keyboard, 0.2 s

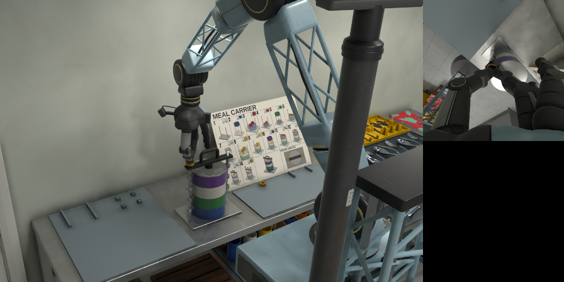R -51 723 1338, 0 100 -1, 27 1 96, 0, tips 0 -11 175, 30 95 176, 0 7 178, -30 95 176. Base. Camera 972, 1 45 89, 100 -2 0

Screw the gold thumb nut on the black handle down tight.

> r8 s1 thumb 0 -3 1 index 0 5 -1 middle 0 4 2 ring 0 4 -2
